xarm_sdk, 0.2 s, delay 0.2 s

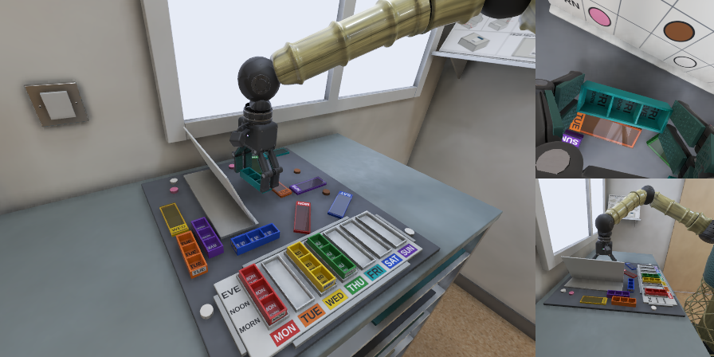R 808 -183 59, 2 0 -100, 98 -19 2, 95. Base. Camera 447 229 398, 52 -67 -53, -77 -64 4
arm.set_servo_cartesian([808.5, -183.4, 58.6, 179.1, -0.3, 79.2])
arm.set_gripper_position(723)
base.move(0.0, 0.0, 0.0)

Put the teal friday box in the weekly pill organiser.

arm.set_servo_cartesian([703.9, -173.4, 68.9, 179.7, -0.2, 76.4])
arm.set_gripper_position(656)
base.move(0.2, 0.0, 0.0)
